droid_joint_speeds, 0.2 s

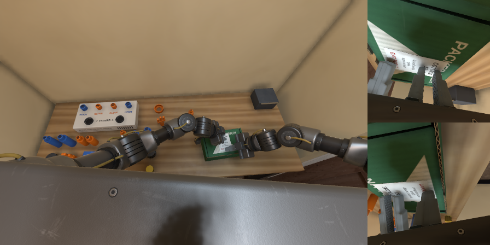R joints 41 49 -88 100 -32 -9 14, 374 -198 87, 6 56 -83, -95 -21 -21, 0. L joints 29 -5 -60 66 -36 -37 22, 439 -178 89, 17 -60 -78, 97 23 3, 15. Torso joints 918. Base. Head 4 62. Camera 112 6 834, 47 3 -88, 7 -100 0

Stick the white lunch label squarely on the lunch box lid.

[0.06, 0.27, 0.05, 0.42, -0.09, -0.10, 0.13, 0.64, 0.03, 0.03, 0.12, 0.35, -0.34, -0.39, 0.28, 0.86, 0.002, 0.000, 0.000, 0.00, 0.00, 0.00]
